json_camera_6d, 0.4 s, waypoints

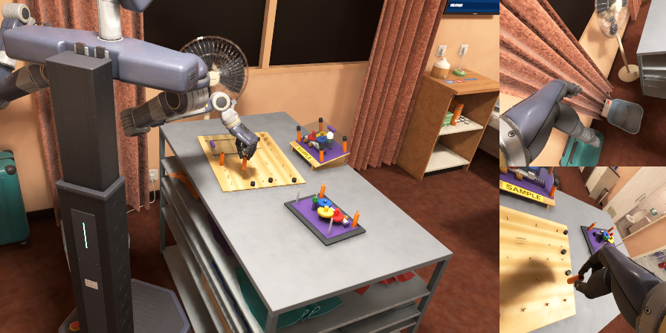R -16 -38 1605, -11 85 51, 97 21 -14, 4, tips 15 32 124, 16 58 125, 7 44 63, -10 42 56, -22 41 51. L -790 -409 1682, -10 85 51, -28 47 -84, 96, tips 15 12 123, 21 -106 124, 4 -106 125, -13 -107 122, -28 -104 102. Base. Camera 924, 10 -85 -52
{"right": {"position": [-0.016, -0.038, 1.605], "rotation": [0.230, -0.483, 0.845, 0.967, 0.209, -0.143], "gripper": 0.004, "thumb": [0.015, 0.032, 0.124], "index": [0.016, 0.058, 0.125], "middle": [0.007, 0.044, 0.063], "ring": [-0.010, 0.042, 0.056], "little": [-0.022, 0.041, 0.051]}, "left": {"position": [-0.790, -0.409, 1.682], "rotation": [0.956, 0.225, -0.189, -0.277, 0.472, -0.837], "gripper": 0.096, "thumb": [0.015, 0.012, 0.123], "index": [0.021, -0.106, 0.124], "middle": [0.004, -0.106, 0.125], "ring": [-0.013, -0.107, 0.122], "little": [-0.028, -0.104, 0.102]}, "base": [0.000, 0.000, 0.000]}

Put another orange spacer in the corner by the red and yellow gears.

{"right": {"position": [0.058, -0.006, 1.540], "rotation": [0.229, -0.483, 0.845, 0.968, 0.206, -0.145], "gripper": 0.000, "thumb": [0.016, 0.040, 0.122], "index": [0.017, 0.050, 0.123], "middle": [0.007, 0.044, 0.063], "ring": [-0.010, 0.042, 0.056], "little": [-0.021, 0.041, 0.051]}, "left": {"position": [-0.791, -0.409, 1.682], "rotation": [0.956, 0.226, -0.188, -0.277, 0.472, -0.837], "gripper": 0.096, "thumb": [0.015, 0.012, 0.123], "index": [0.021, -0.106, 0.124], "middle": [0.004, -0.106, 0.125], "ring": [-0.013, -0.107, 0.122], "little": [-0.028, -0.104, 0.102]}, "base": [0.000, 0.000, 0.000]}
